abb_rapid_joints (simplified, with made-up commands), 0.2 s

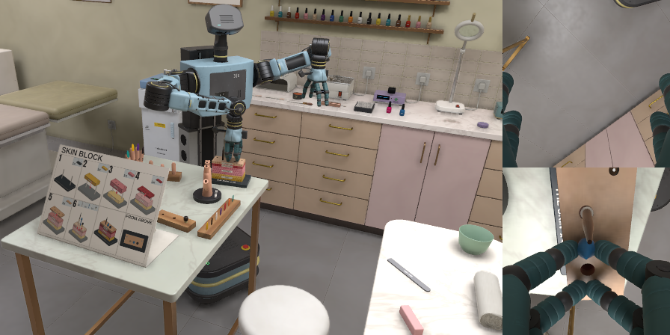R joints 98 48 -106 129 89 -79 -50, 348 -132 112, -2 0 -100, -64 77 1, 9, tips 19 -12 132, 19 13 131, -19 6 128, -19 -6 128. L joints 124 56 -98 106 -67 104 -144, 424 237 328, 0 0 -100, -97 26 0, 112, tips 19 66 131, 19 -66 131, -19 -66 131, -19 66 131. Torso joints 685. Base. Camera 1664 -1105 809, -71 57 -41, 62 79 4
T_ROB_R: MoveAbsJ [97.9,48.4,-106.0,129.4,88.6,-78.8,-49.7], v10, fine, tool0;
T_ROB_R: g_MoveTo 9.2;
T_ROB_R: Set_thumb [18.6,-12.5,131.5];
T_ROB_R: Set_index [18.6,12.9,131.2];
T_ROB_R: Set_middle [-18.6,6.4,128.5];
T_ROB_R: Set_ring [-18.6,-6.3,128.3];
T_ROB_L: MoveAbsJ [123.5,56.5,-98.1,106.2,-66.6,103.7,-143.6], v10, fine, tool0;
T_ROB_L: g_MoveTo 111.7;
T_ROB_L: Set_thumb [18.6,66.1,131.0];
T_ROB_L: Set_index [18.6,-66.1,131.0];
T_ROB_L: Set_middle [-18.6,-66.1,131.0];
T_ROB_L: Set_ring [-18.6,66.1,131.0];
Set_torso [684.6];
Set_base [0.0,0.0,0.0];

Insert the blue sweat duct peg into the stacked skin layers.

T_ROB_R: g_MoveTo 13.3;
T_ROB_R: Set_thumb [18.6,-15.4,131.4];
T_ROB_R: Set_index [18.6,16.1,131.2];
T_ROB_R: Set_middle [-18.6,9.4,128.4];
T_ROB_R: Set_ring [-18.6,-9.4,128.2];
Set_base [-0.1,0.1,0.0];
